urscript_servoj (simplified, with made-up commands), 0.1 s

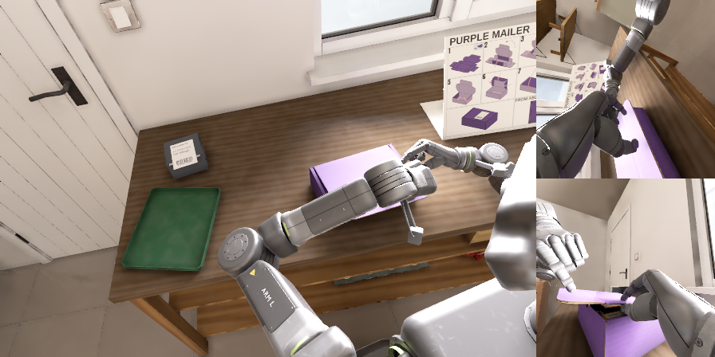R joints 21 33 -5 94 126 -59 -46, 489 -170 88, 5 92 -38, 61 28 74, 0, tips 10 44 123, 17 58 124, 7 45 63, -10 43 56, -22 42 51. L joints 79 15 -68 120 55 -76 -7, 400 -102 125, 47 -4 -88, 8 100 0, 33, tips 15 -13 124, 15 -80 125, 6 -43 75, -10 -40 66, -21 -39 60. Torso joints 196. Base. Camera 37 274 770, 65 -12 -75, -33 -93 -14
right: servoj([0.3649, 0.5823, -0.0790, 1.6363, 2.2013, -1.0318, -0.8027])
right: rq_move(255)
right: set_thumb([0.010, 0.044, 0.123])
right: set_index([0.017, 0.058, 0.124])
right: set_middle([0.007, 0.045, 0.063])
right: set_ring([-0.010, 0.043, 0.056])
right: set_little([-0.022, 0.042, 0.051])
left: servoj([1.3720, 0.2564, -1.1915, 2.0916, 0.9525, -1.3218, -0.1174])
left: rq_move(167)
left: set_thumb([0.015, -0.013, 0.124])
left: set_index([0.015, -0.080, 0.125])
left: set_middle([0.006, -0.043, 0.075])
left: set_ring([-0.010, -0.040, 0.066])
left: set_little([-0.021, -0.039, 0.060])
set_torso([0.196])
set_base([0.000, 0.000, 0.0000])

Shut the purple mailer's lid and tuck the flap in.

right: servoj([0.3650, 0.5877, -0.0881, 1.6336, 2.1889, -1.0326, -0.7979])
right: rq_move(254)
right: set_thumb([0.020, 0.078, 0.104])
right: set_index([0.023, 0.025, 0.106])
right: set_ring([-0.010, 0.042, 0.056])
right: set_little([-0.021, 0.042, 0.051])
left: servoj([1.3564, 0.2580, -1.2133, 2.1073, 0.9095, -1.3158, -0.1093])
left: rq_move(166)
left: set_ring([-0.010, -0.040, 0.067])
left: set_little([-0.021, -0.039, 0.059])
set_base([0.000, 0.000, -0.0001])
